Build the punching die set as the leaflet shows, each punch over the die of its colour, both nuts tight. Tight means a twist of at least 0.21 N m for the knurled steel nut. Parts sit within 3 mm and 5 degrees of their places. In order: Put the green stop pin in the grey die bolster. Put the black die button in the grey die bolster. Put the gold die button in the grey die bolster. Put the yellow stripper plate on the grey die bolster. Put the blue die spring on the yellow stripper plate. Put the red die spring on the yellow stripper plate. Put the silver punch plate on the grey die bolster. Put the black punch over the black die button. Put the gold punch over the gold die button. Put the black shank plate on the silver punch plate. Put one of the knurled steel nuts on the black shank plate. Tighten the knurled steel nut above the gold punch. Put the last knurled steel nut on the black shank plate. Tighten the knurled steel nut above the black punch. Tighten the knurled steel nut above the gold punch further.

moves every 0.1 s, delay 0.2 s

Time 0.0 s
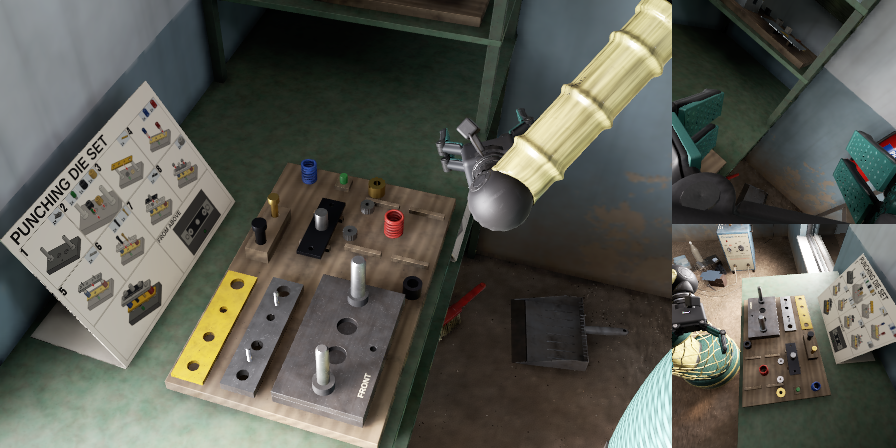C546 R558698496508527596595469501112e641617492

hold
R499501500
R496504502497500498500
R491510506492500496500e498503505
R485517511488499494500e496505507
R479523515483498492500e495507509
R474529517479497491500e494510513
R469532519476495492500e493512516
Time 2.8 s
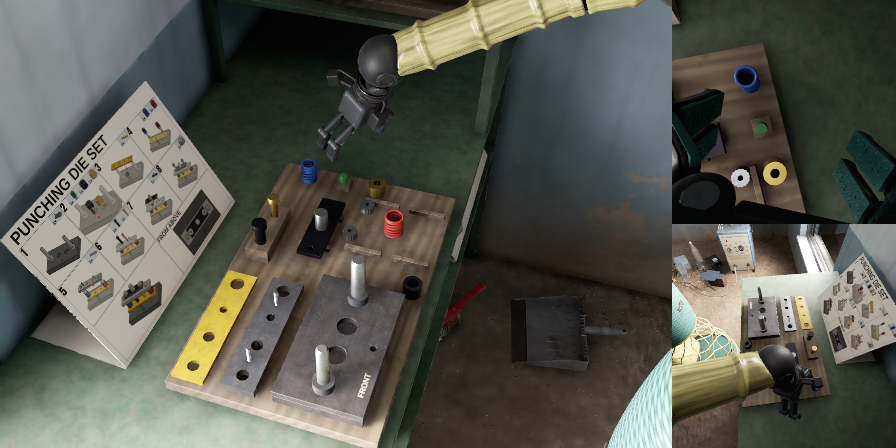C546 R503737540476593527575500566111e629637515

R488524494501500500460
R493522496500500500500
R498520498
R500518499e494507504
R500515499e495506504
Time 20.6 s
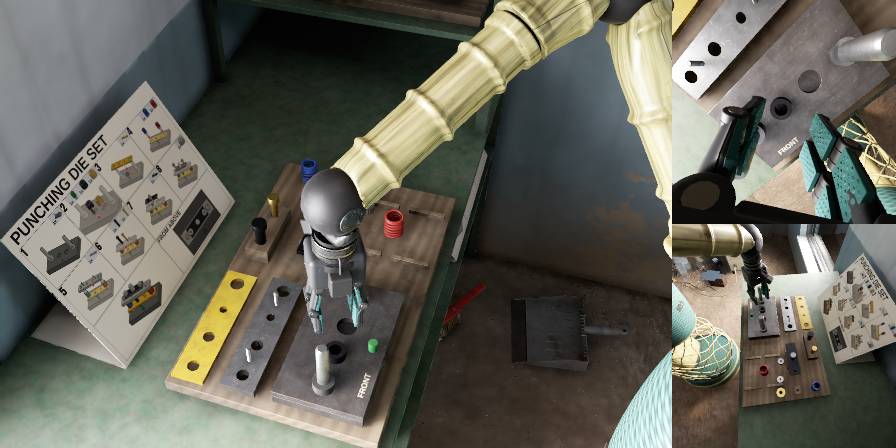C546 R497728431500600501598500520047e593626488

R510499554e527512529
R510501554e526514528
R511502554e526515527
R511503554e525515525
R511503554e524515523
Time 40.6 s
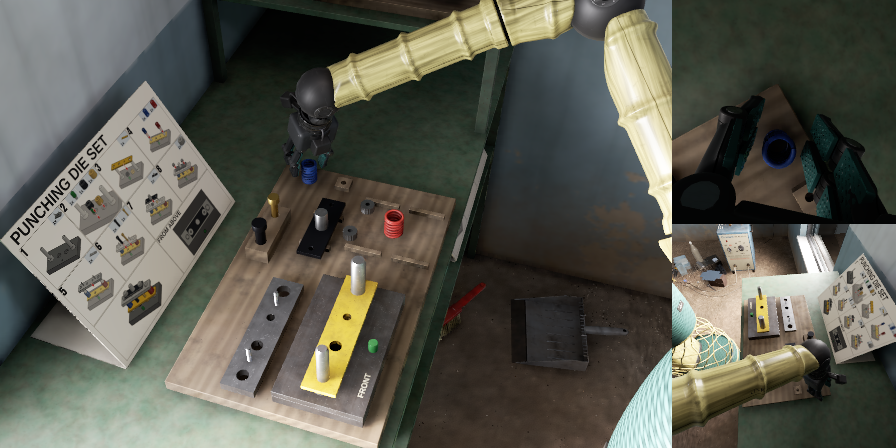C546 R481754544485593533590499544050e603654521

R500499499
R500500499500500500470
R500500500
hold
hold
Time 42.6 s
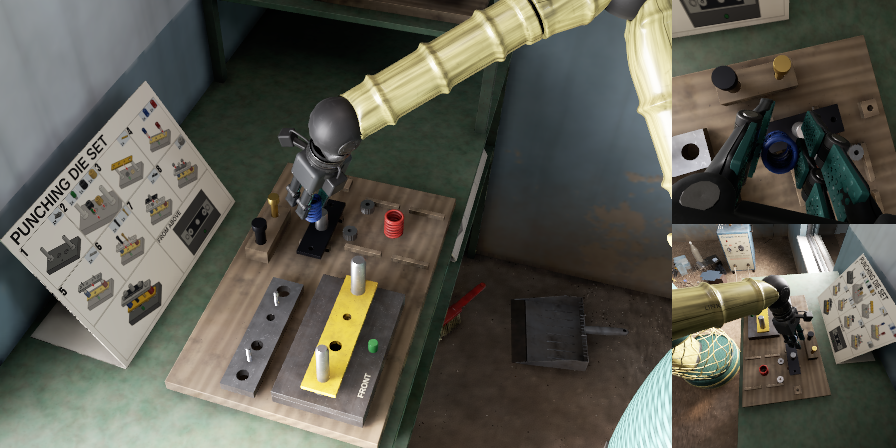C546 R484734493476593528575499566031e607638509

R503488447499492499500e493489484
R503489447500492500500e493489483
R503489447500492500500e492488483
R502489447499492500500e491488482
R502489448499492500500e491489482
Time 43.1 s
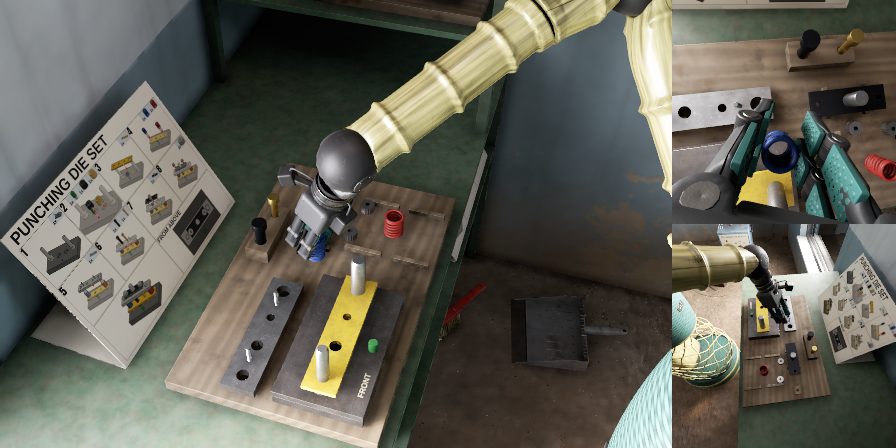C546 R486728464473593525565499576031e604631500

R503489448499492500500e490490481
R503488447499492500500e490490480
R503488447500492500500e489491479
R502489448500492500500
R502491451499493500500
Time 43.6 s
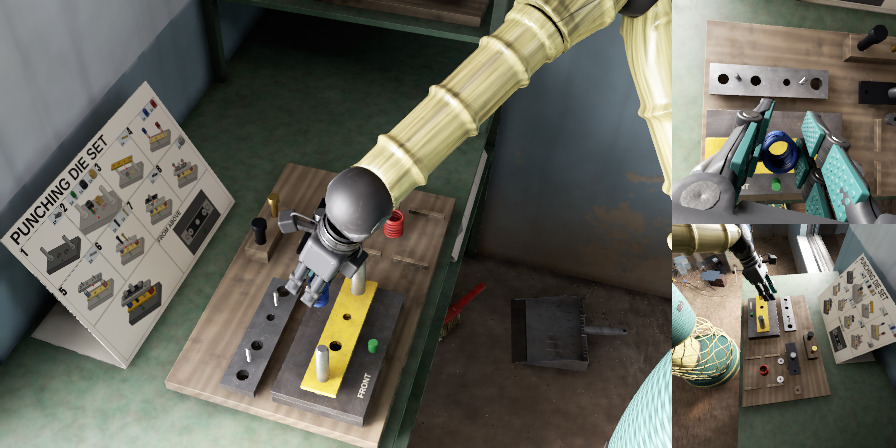C546 R487722435469593520553499585031e598624489

R502498463499495500500
R501505477499496500500
R500505490
hold
R500500500
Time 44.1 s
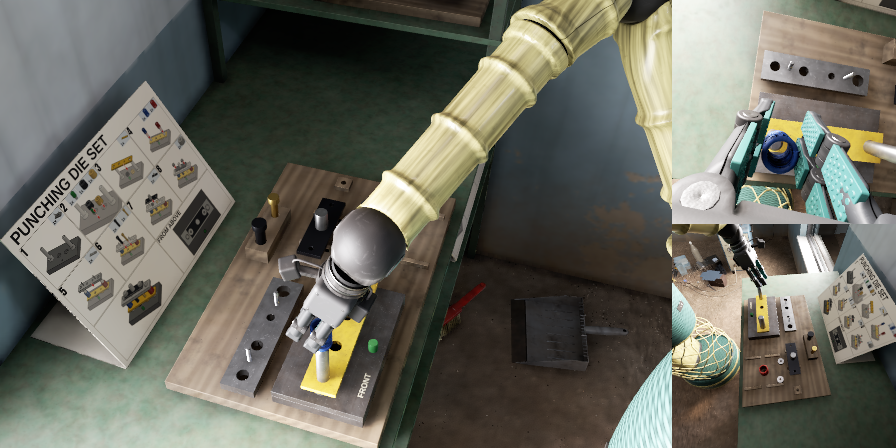C546 R488721415468593516544500590031e593620479

hold
hold
R500502500
R501504500
R501505500
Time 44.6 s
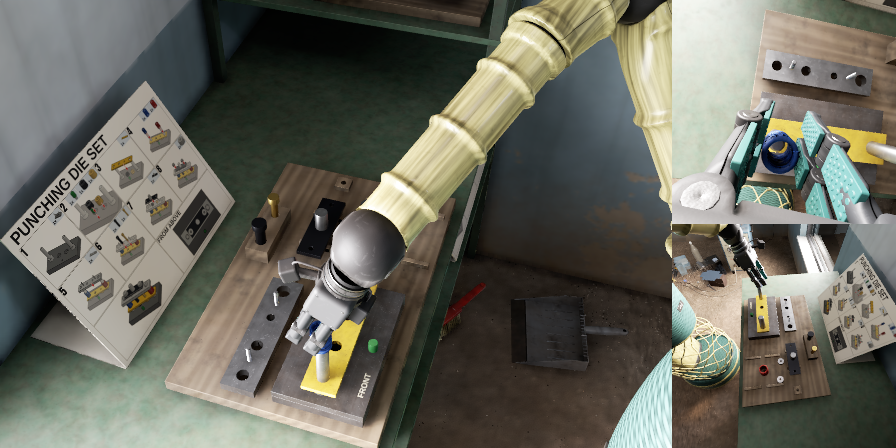C546 R488721415468593516544500590031e592620479

R500506499
R500507499
R500506500e496503501
R501503500e497503502
hold
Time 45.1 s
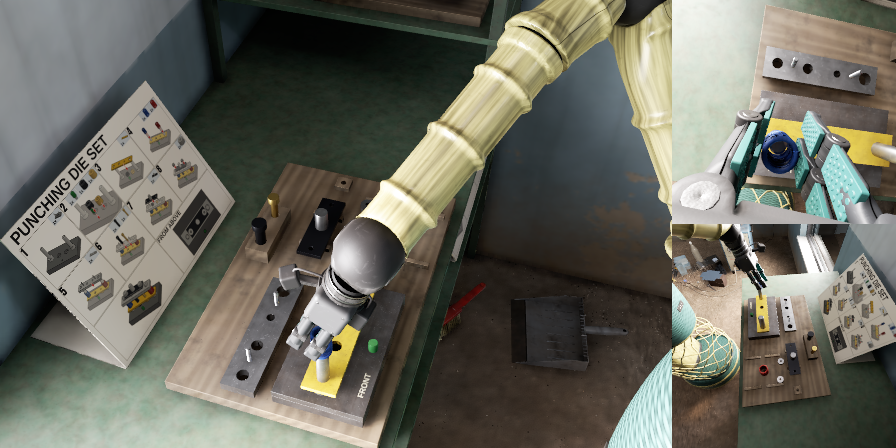C546 R488725415468593516544500590031e591621478

hold
hold
R500509500
R500519500
R499525500
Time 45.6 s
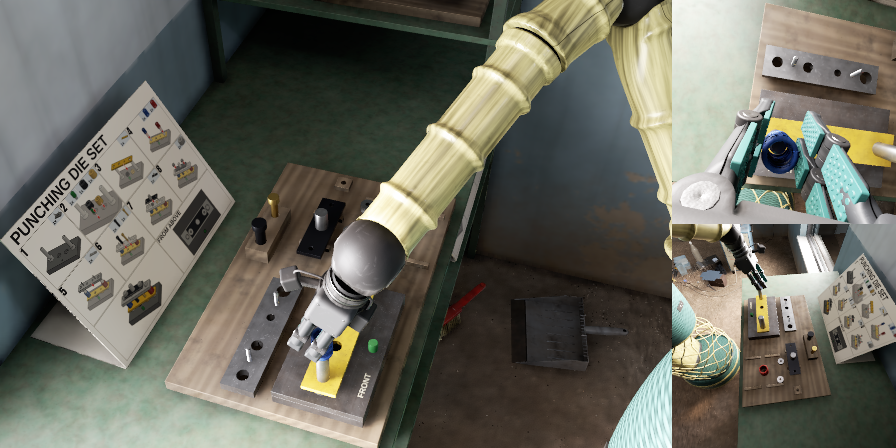C546 R489726415468593516544500590031e591621479

R500525499
R501524500e488505498
R501520500e489506498
R500515500
R500510499500500500511
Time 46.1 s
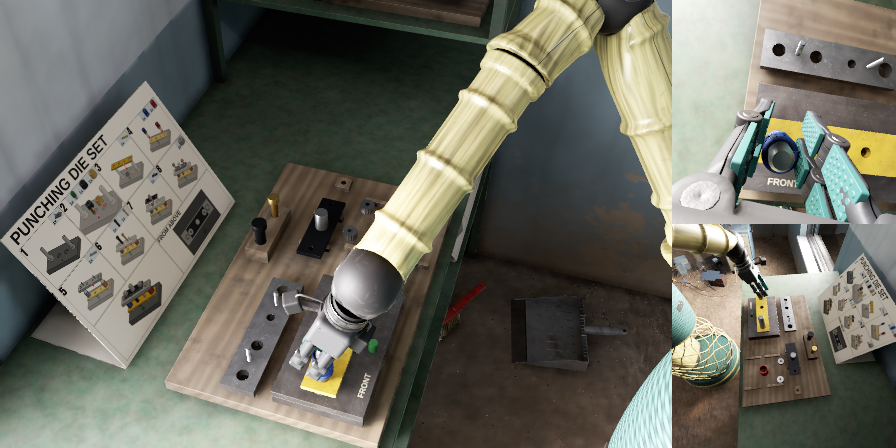C546 R489739416468593516544500590031e585623477

hold
hold
hold
R500498500
R500487500
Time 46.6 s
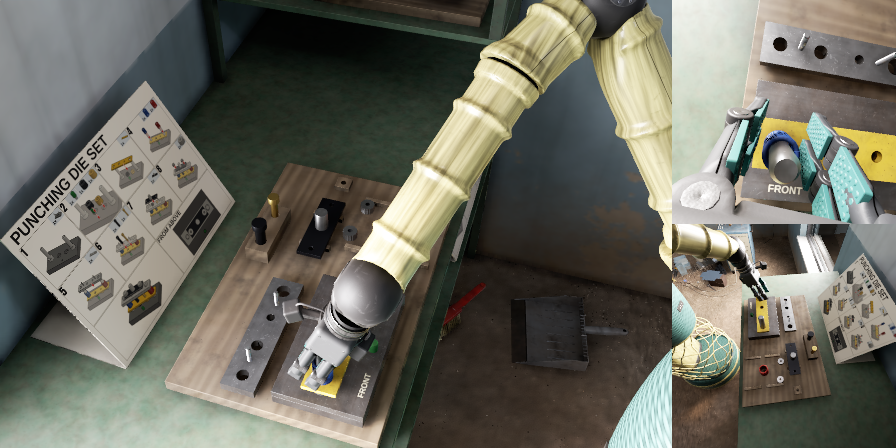C546 R489743415468593516544500590042e582624476

R500474500
R501460500e518494507
R501453501500500500513e521494509
R503455510500501499500e524494511
R507462520500503499500e527496515
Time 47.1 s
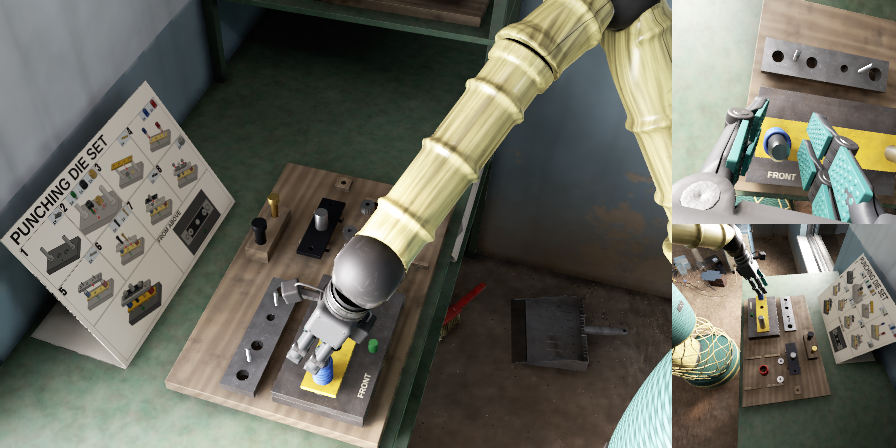C546 R489729416467593516544500590042e588622478

R512479534500505500500e529500521
R516496544500506500500e530505526
R518504549500506500500e529507527
R517505549501506500500e529508527
R518505547501506500500e529509525
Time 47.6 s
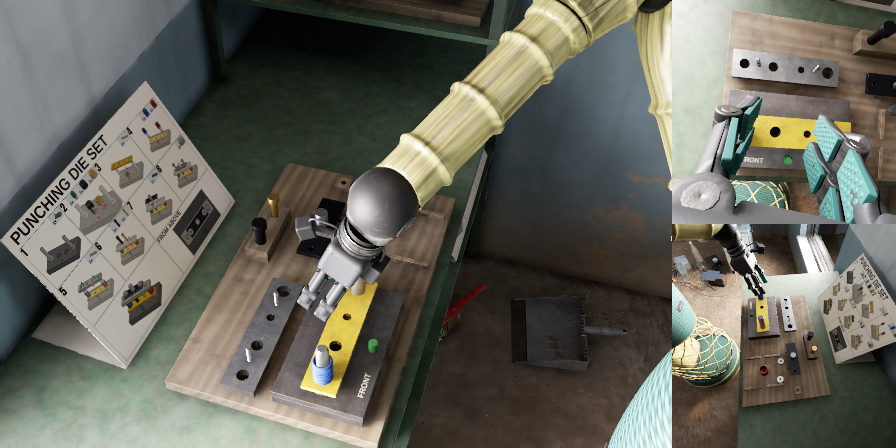C546 R495717432469593518551500586055e603622488

R518506547501506500500e529511524
R518505548500506499500e529512524
R517505549500507499500e529513523
R517505548501507500500e529514522
R517505548501506500500e529515521
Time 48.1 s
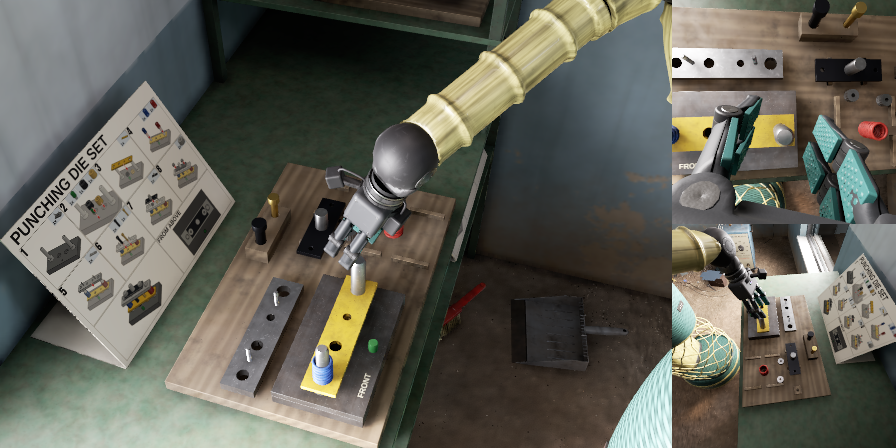C546 R504719459471594521560500580055e619628503

R518505548501506500500e529515520
R518506548501506500500e528517519
R517506547501506500500e527528526
R517509547501507499500e524537531
R515519544501506499500e520533526
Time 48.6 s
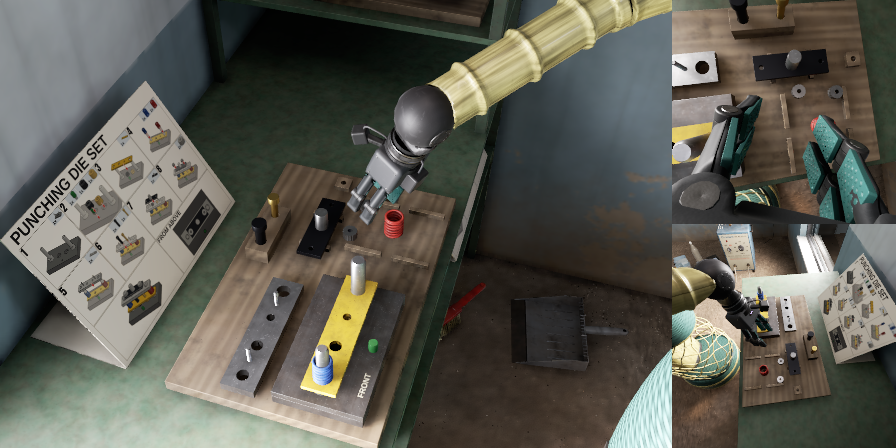C546 R514722486473593525569500573055e636637515

R513529537501505500500e515525518
R509537524501504500500e506519514
R505543514e497516511
R501539506e493511507
R500527501
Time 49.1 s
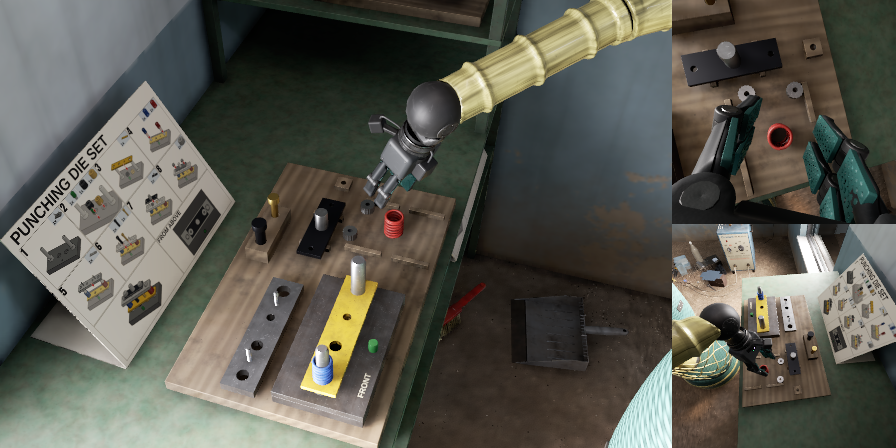C546 R521737505476593527575500566055e646653528

R501512498
R501503499
R500500500
hold
hold
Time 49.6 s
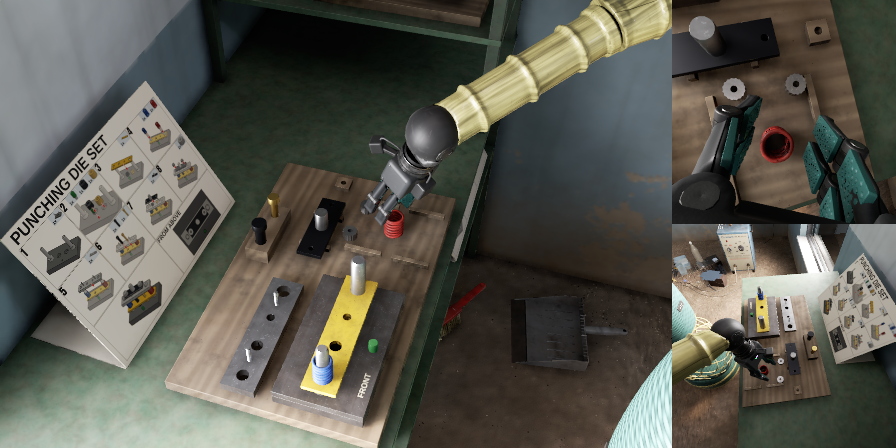C546 R522747506476593528575499566055e643657530

hold
R500499499
hold
R500499499
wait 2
R499500499
R500505499
R501514498
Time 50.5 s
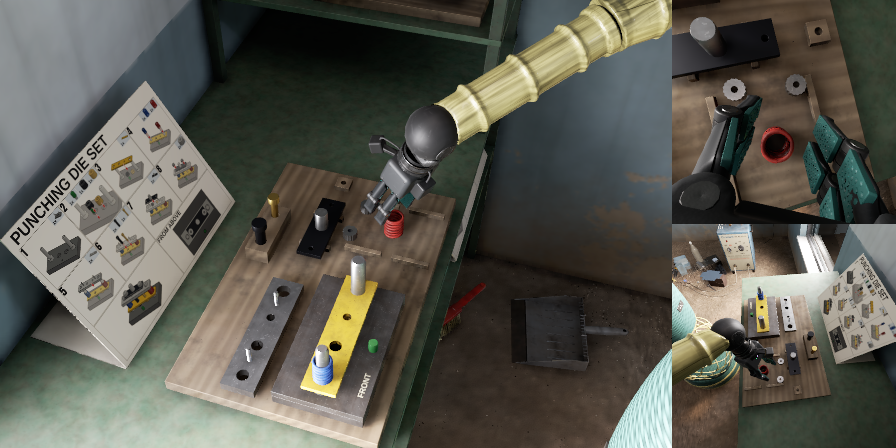C546 R521747506476593528575499566055e643656530

R501520499
R500519500e494507504
R500513499
hold
hold
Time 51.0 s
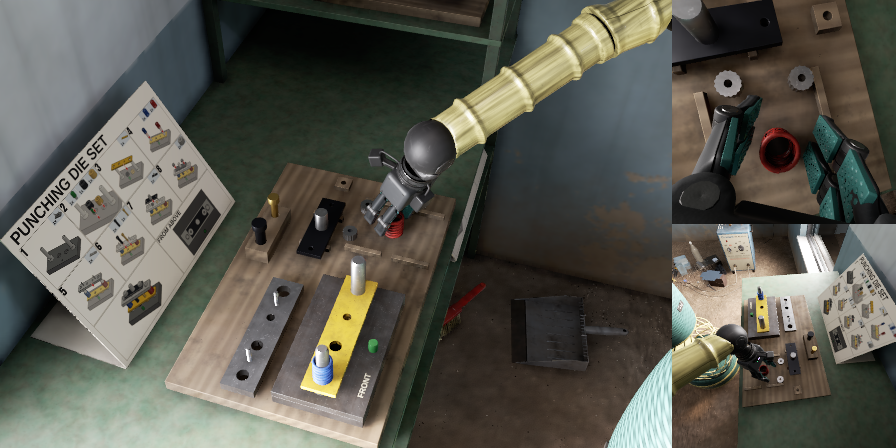C546 R522755506477593528575499566055e641658531

hold
R500500500500500500470
R500500500
hold
hold
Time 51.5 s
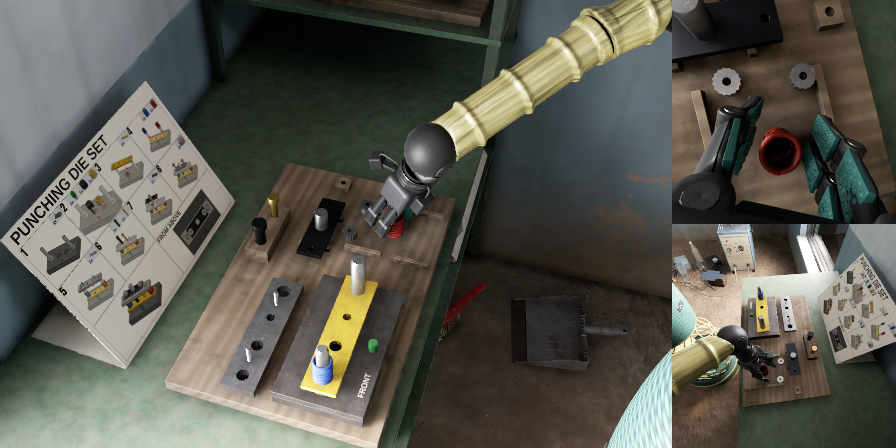C546 R522756506476593528575499566043e640659531

hold
hold
R499492499
R499479499
R497468492e505489494
R493462480e496482489
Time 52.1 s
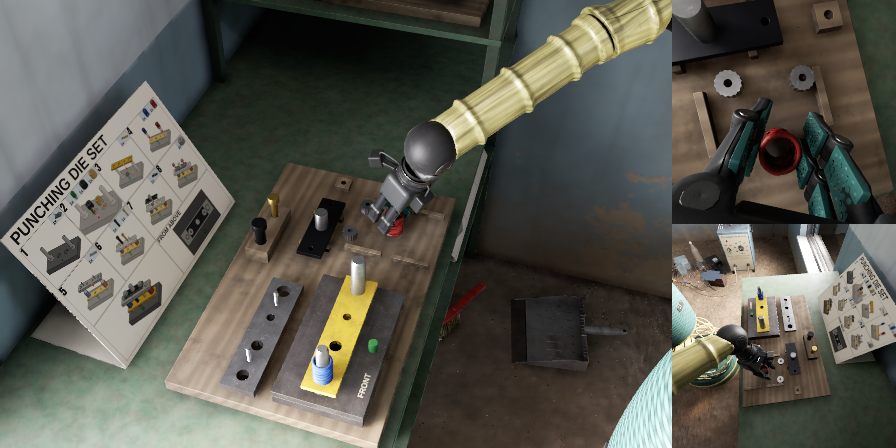C546 R521753506476593528575499566035e641658531

R488463468e485474483
R485468461e478471479
R483472458e475472477
R483473458e475474476
R484472457499500500500e476475475
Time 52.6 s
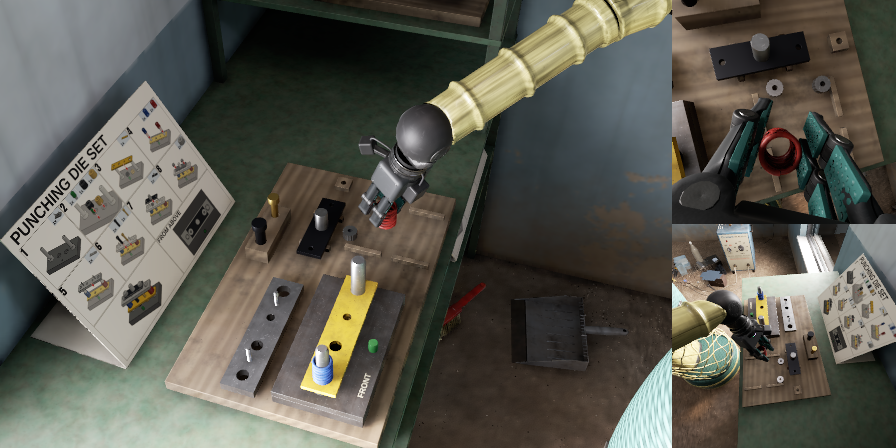C546 R516735491477593528575499566035e636647524

R484472457e477476475
R483473457e477477474
R483474457e477479473
R486484465e480485478
R491502478e483493488
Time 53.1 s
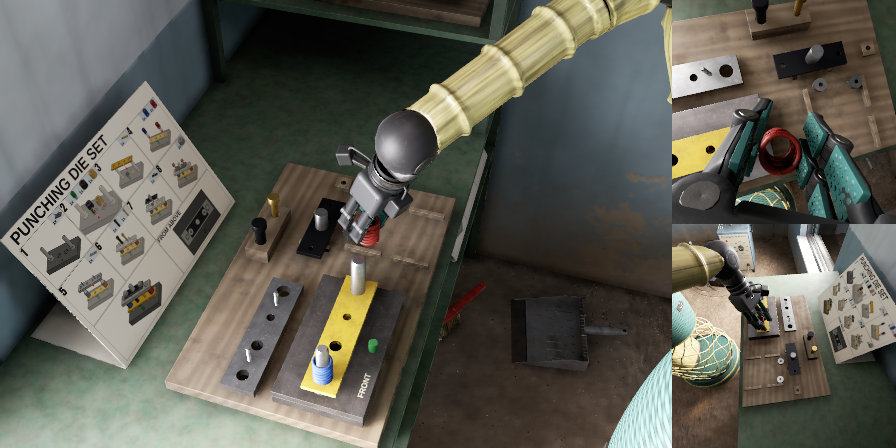C546 R507720468477593528575499566035e623633509

R496512490e489499496
hold
hold
hold
hold
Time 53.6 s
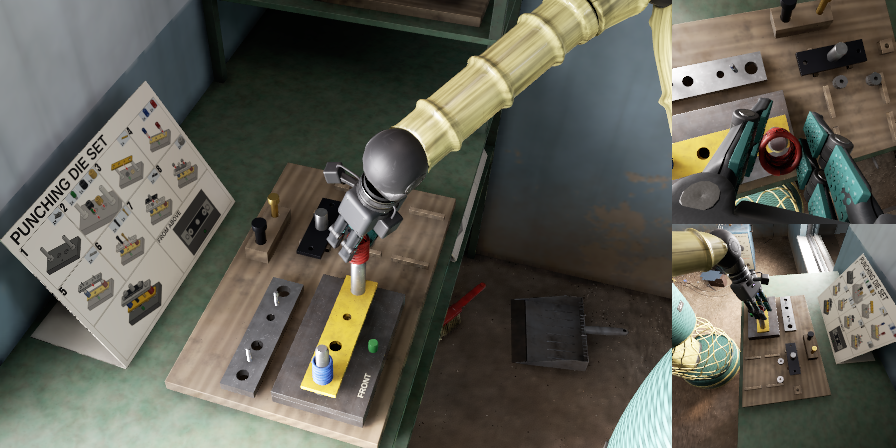C546 R503721459476593527575500566035e615629503

hold
R500500500
R500500500
hold
R500500500
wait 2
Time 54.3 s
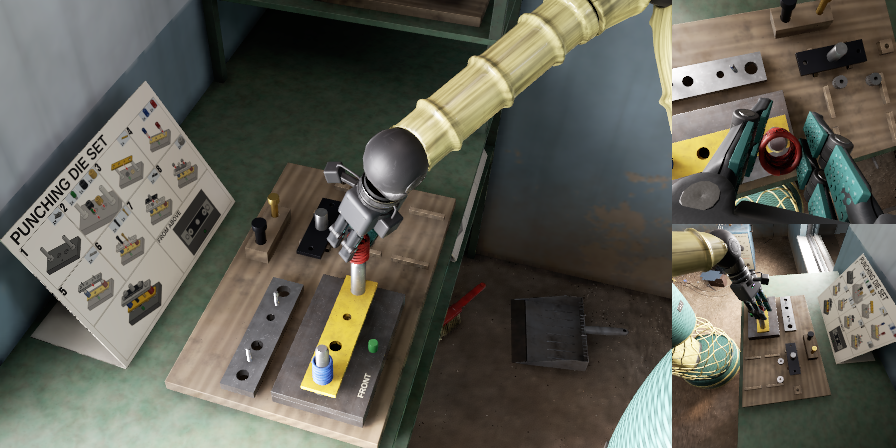C546 R503721459476593527575500566035e616629503

R500502500
R501505500
R501506499
R500506499
R500506499
R500506500
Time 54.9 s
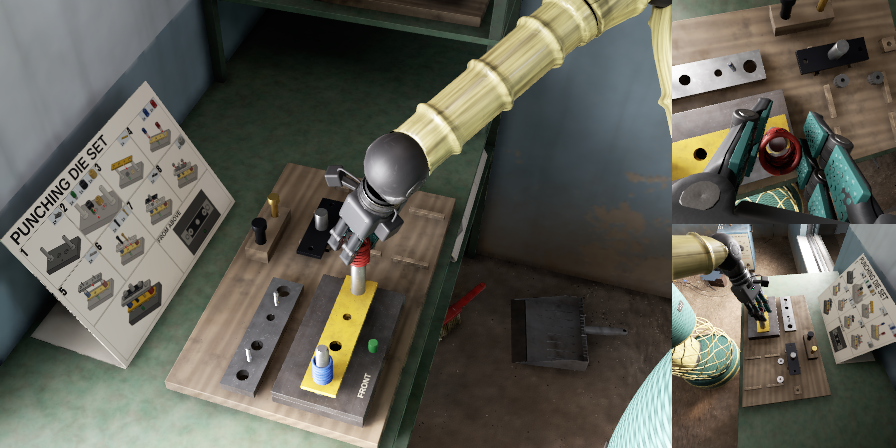C546 R504723459476593527575500566035e615629503

R500503500
hold
hold
hold
R500509500
R500519500
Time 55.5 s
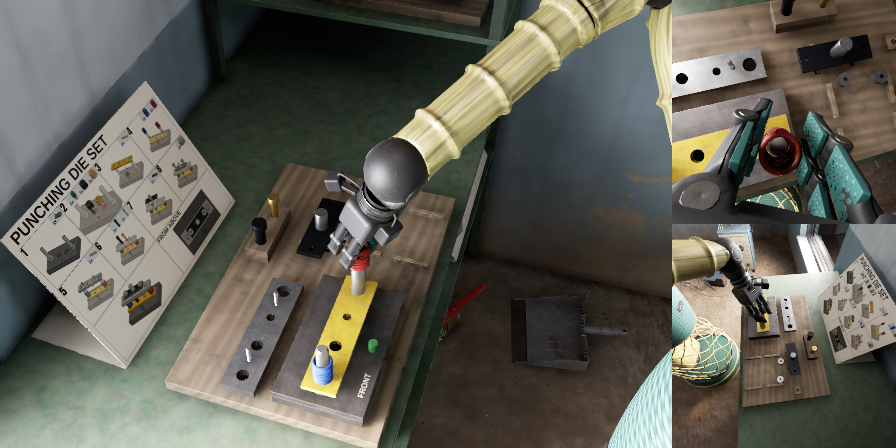C546 R504725459476593527575500566035e614629503

R500525499e489506503
R500525499e488507504
R500523500e489506502
R500520499e491505501
R501515499
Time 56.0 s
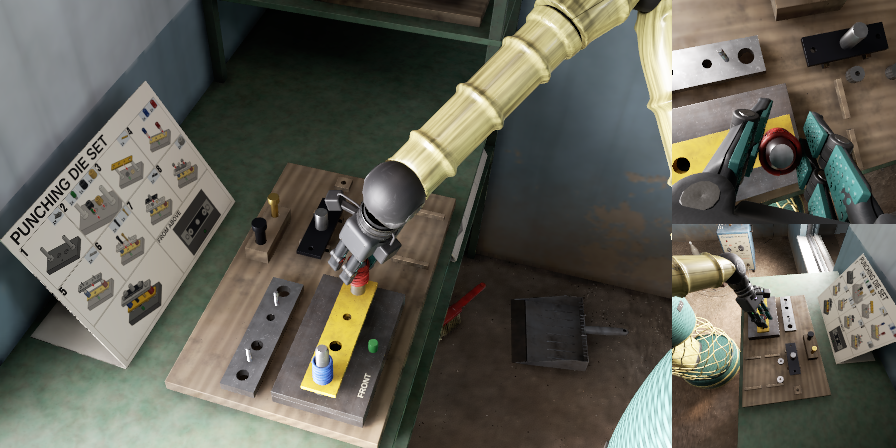C546 R503736460477593527575499566035e610631504

R501510500500500500512
hold
R500501499
hold
R500498500
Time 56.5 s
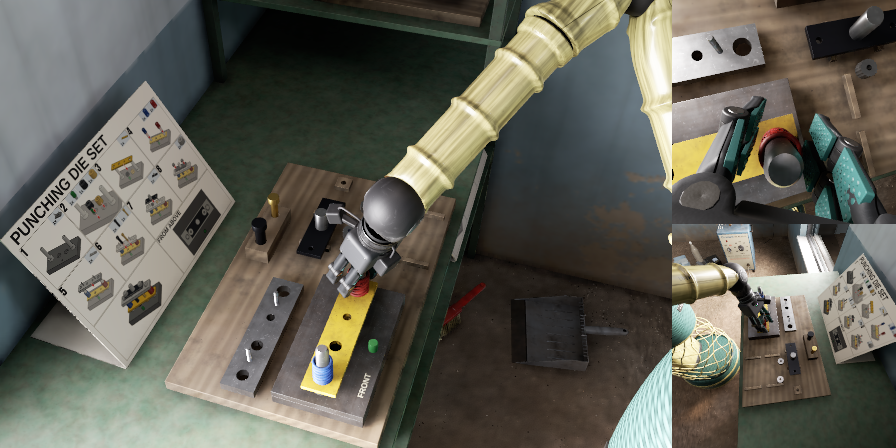C546 R504743460476593527575500566047e606633504

R500486500
R500471499
R500457499e519492499
R499452499500501500523e518492499
R492459497498506500500e506491493
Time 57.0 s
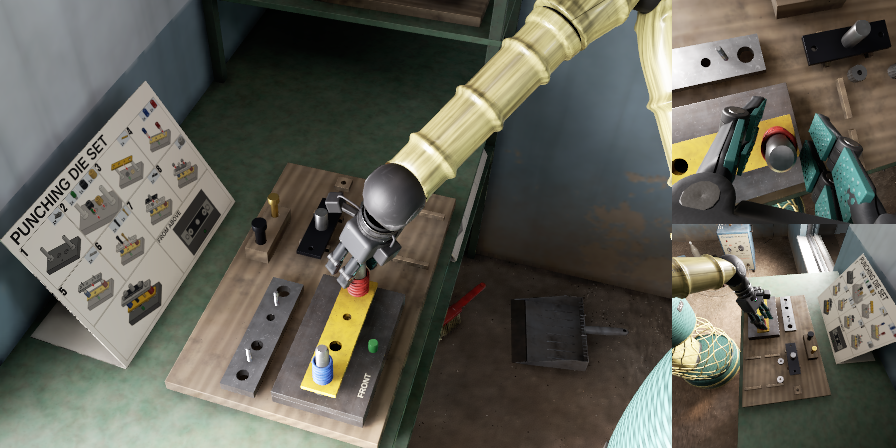C546 R504734459476593527575500566047e609631503

R485473493496512499500e491492487
R479490491495516498500
R478505490494517498500
R478512491494517499500
R478513491494517499500
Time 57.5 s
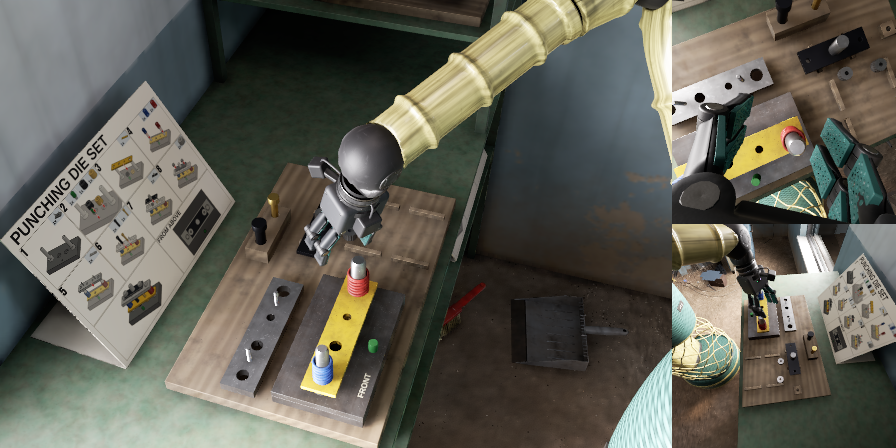C546 R497719456483595525586502551070e609627499

R478513489493518499500
R478513489493518499500
R478514490494517499500e473508492
R478514491494517499500
R478514491494517499500
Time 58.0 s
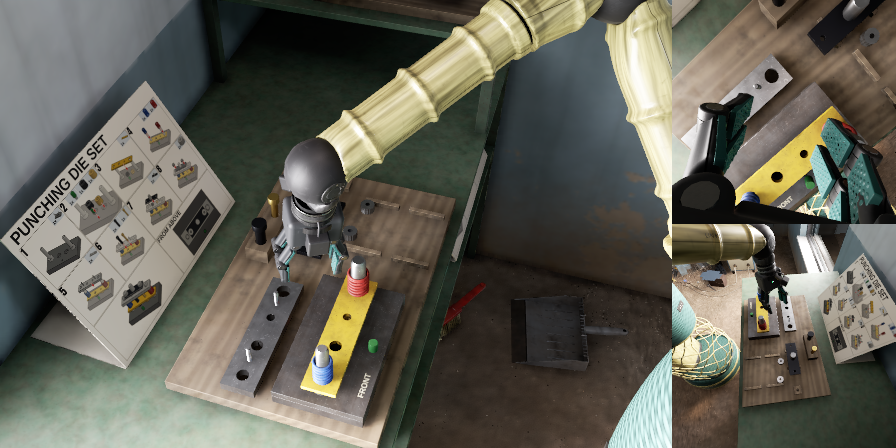C546 R485726451493598517598504519070e593628491

R478513490494517500500
R478515489493517500500
R478520490493517499500
R479530492494516499500
R481537492495514500500e474519498
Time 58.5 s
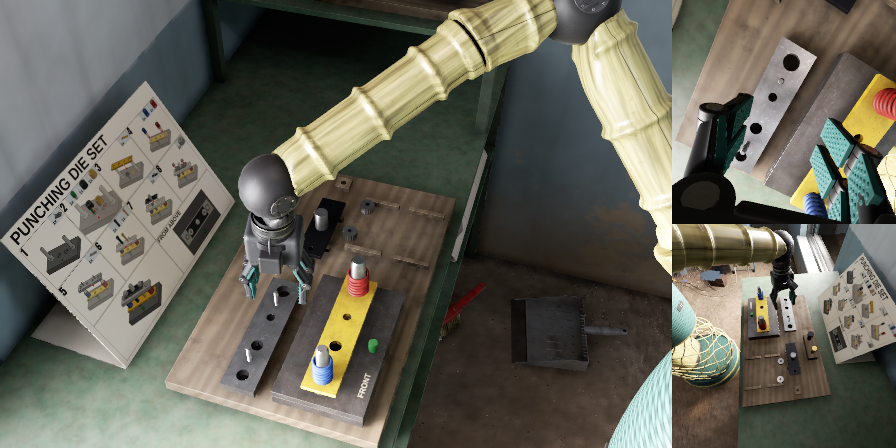C546 R473735445499600507599502486070e579633486

R489535494497509500500
R496527498498504500500
R500514499
hold
hold
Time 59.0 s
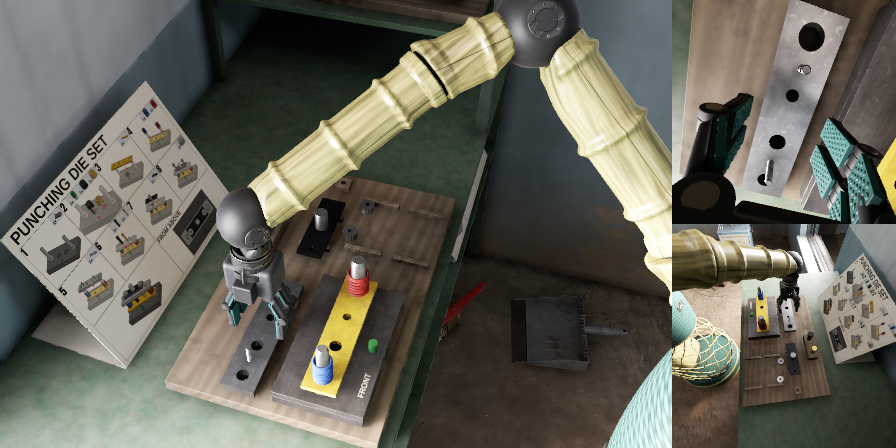C546 R466752443501600500595499468070e567641485

hold
hold
hold
R500510500
R499519500
R499521500
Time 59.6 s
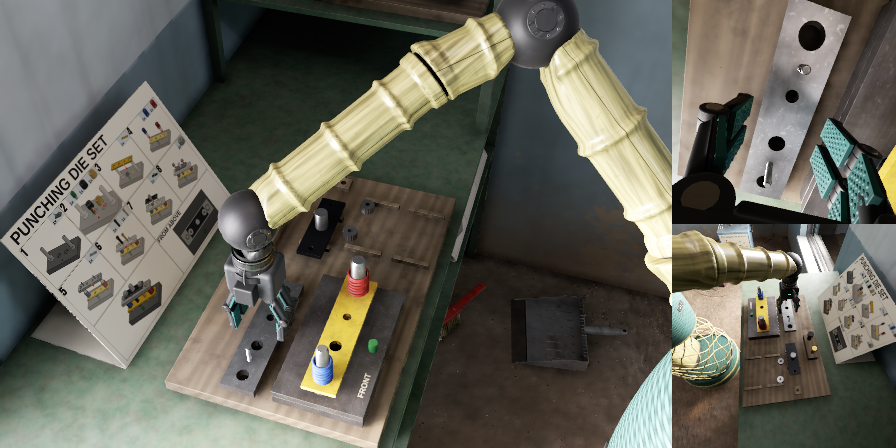C546 R466752443500600500595500468070e567642485

R500517500
R501509499
hold
R500500500
R500500500500500500476
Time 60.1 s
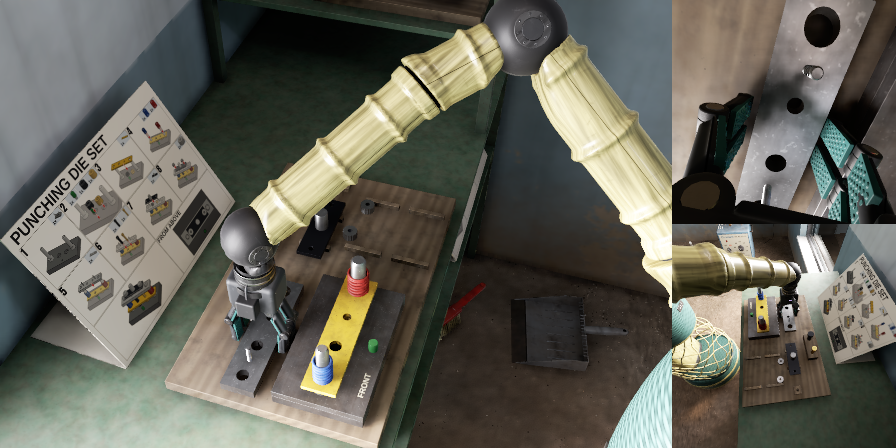C546 R466761443500600500595500468070e564645485

hold
hold
hold
R500498500
R500488500
R500475500e509493502
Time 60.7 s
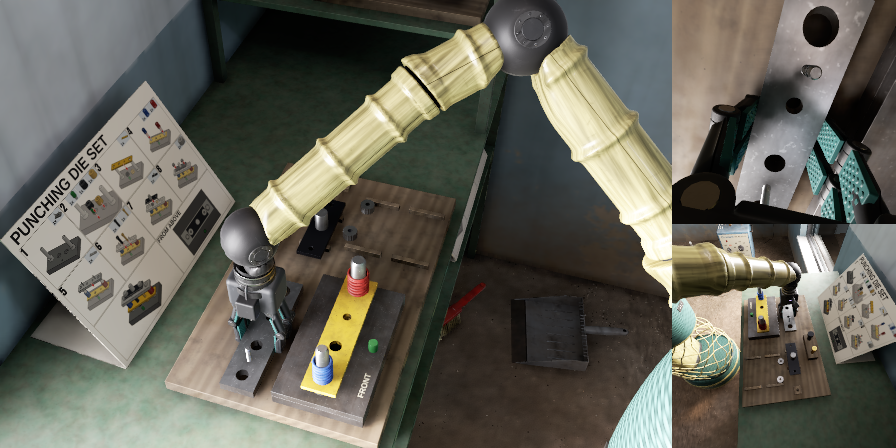C546 R466761443501600500595500468058e564645485

R500457499e514487501
R501443498e517483499
R504441498
R509446497
R520453494
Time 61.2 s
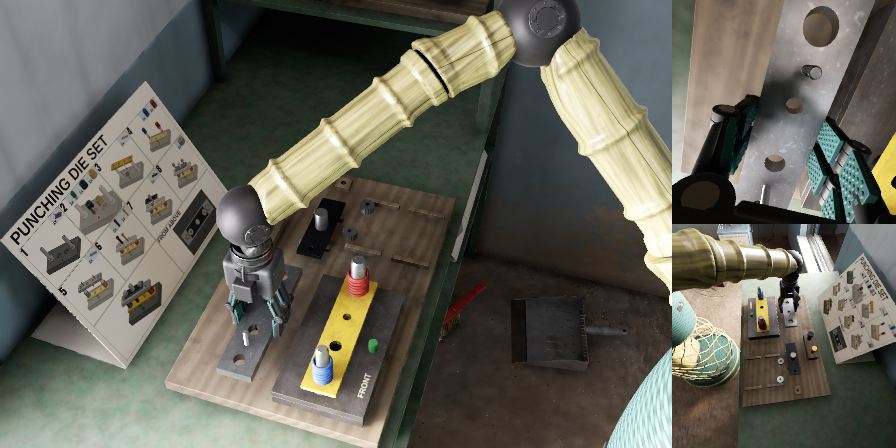C546 R466747443501600500595499468058e569640485

R531461492
R540471490e534482507
R545480489
R547487490
R545490490
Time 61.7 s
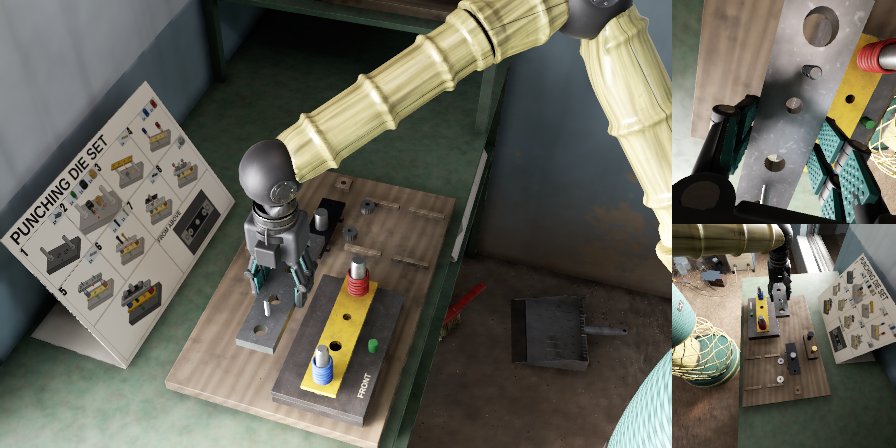C546 R479726440500600500595500468058e584629486

R533496492
R519502495
R507502498
R502498499
hold
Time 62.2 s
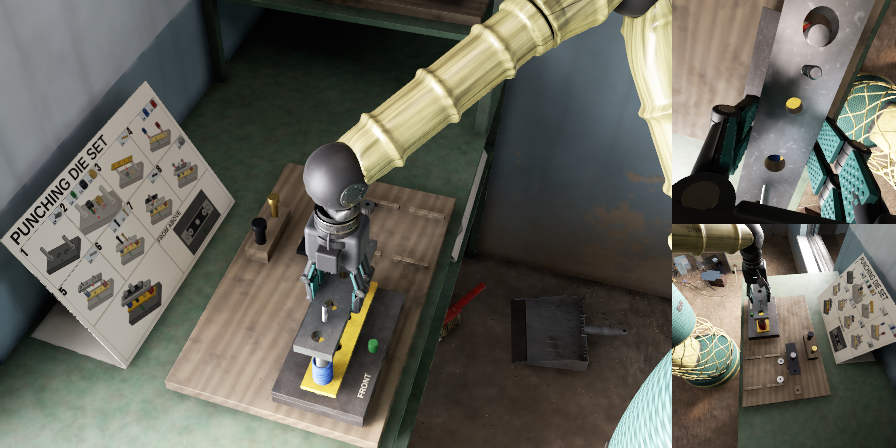C546 R498725436500600500595500468058e598624488

hold
hold
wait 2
R501494498
hold
hold
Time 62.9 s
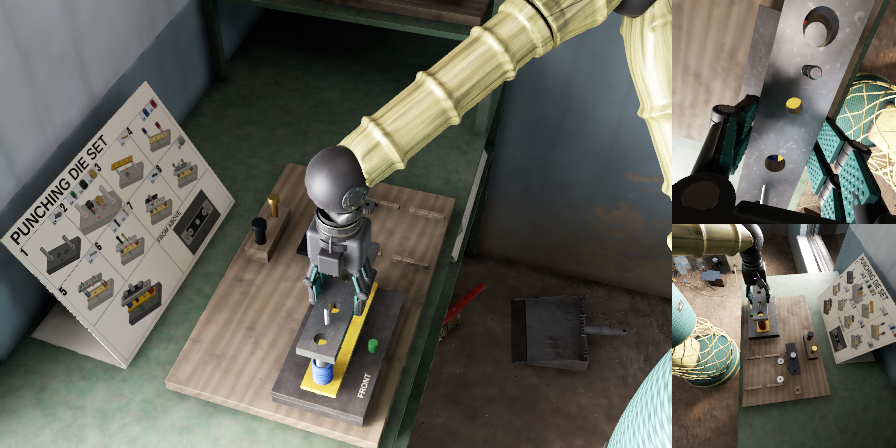C546 R498726436501600500595499468058e598624488

hold
R501498500e500503503
R501500500
R501501500
R501501499
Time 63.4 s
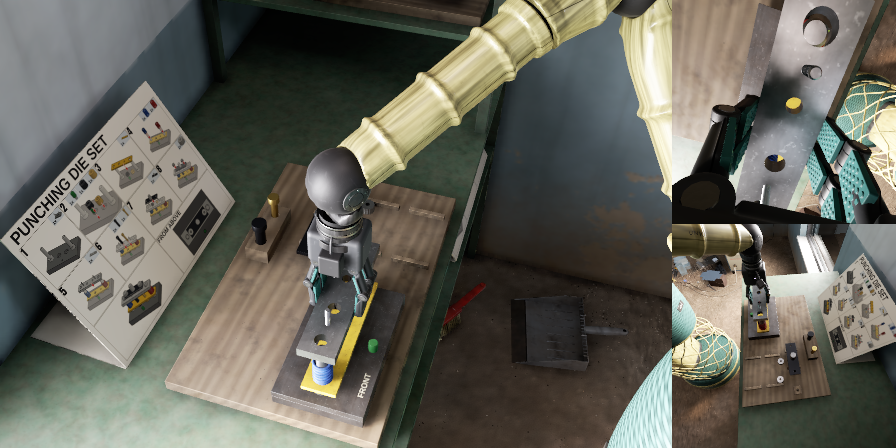C546 R499726435501600500595499468058e598624489

R501501499
R500501499
R500499499
hold
hold
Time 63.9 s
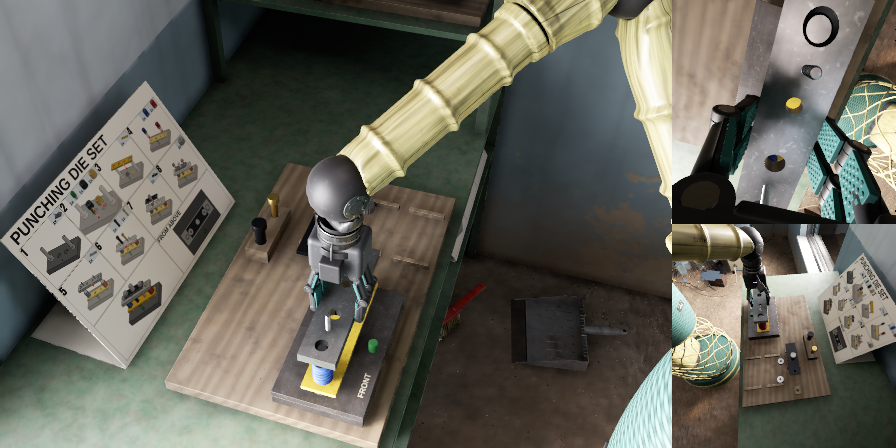C546 R499730435501600500595499468058e597625489

R501502499
R501510499
R500510499
R501509499500500500510
R501504499
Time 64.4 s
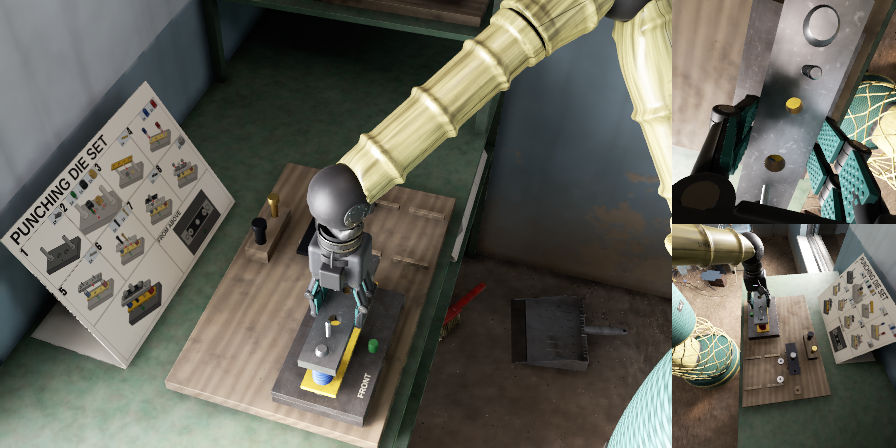C546 R499734435501600500595500468058e595626489

hold
hold
R500499500
R500488500
R500474500500500500474
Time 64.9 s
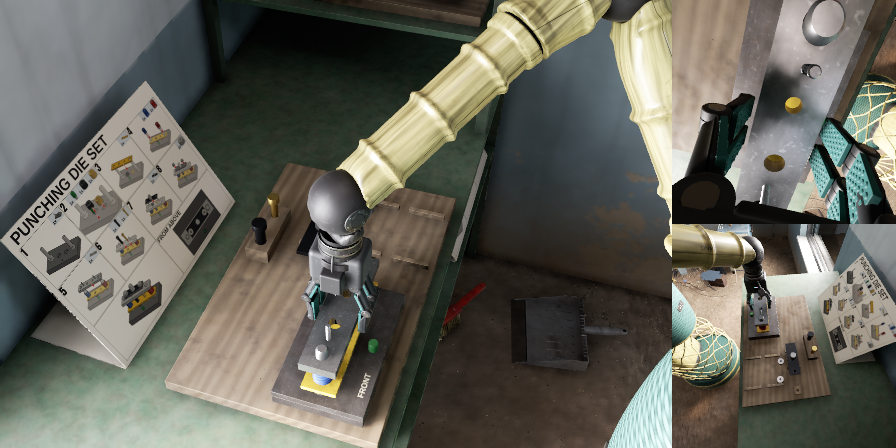C546 R499736435500600500595500468068e594626489

R499462503e514495502
R494458508e513497504
R485473522500498500500
R476491535500497500500
R471503542500497500500
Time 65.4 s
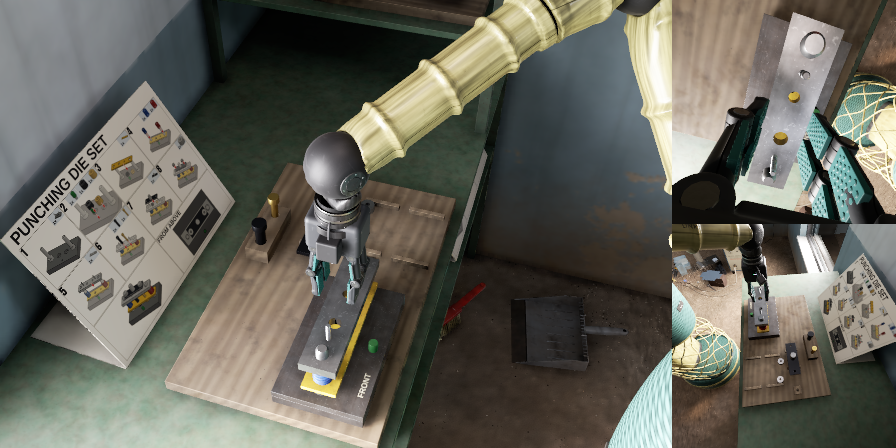C546 R497719438500600500595500468042e600624489

R471506544500498500500
R472506542501497500500e485518514
R472505542501497500500
R471507542501497500500
R472507542501497500500
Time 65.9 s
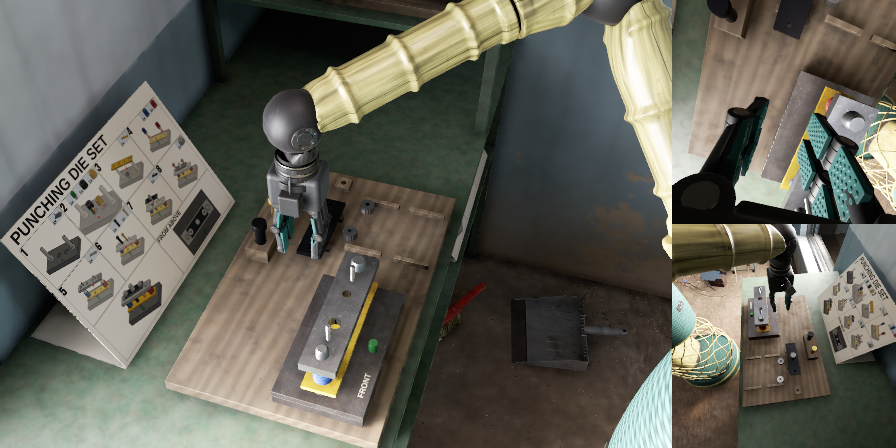C546 R482720461501600500597499474042e594632497

R472506542501497501500
R472507542501498501500e483520509
R475515538500498500500
R479524532500498500500
R487526520
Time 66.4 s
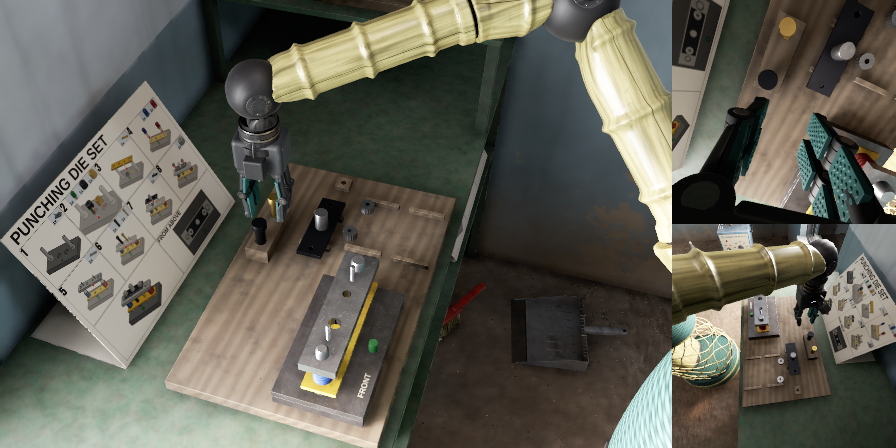C546 R467724484501600500598499479042e585642502

R495522507501499501500
R499512500
R500504499
hold
hold
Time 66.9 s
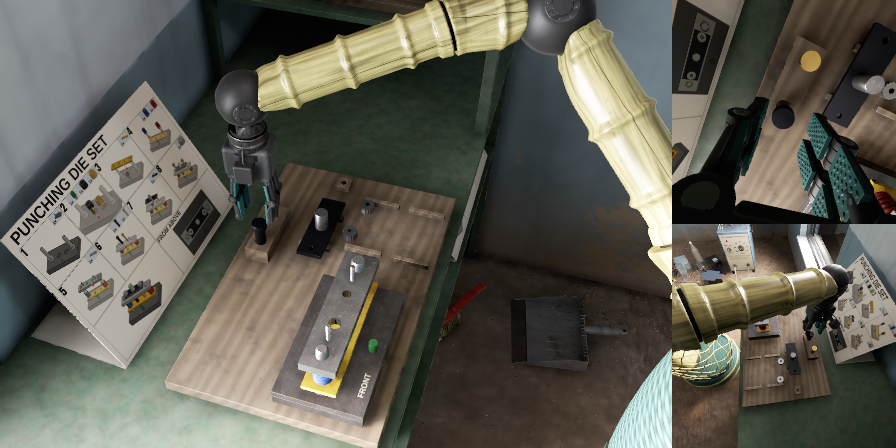C546 R462734491501600500598499481042e579649504

R500510500
R500519499
R500521499
R500516500
R500509500
Re500504503
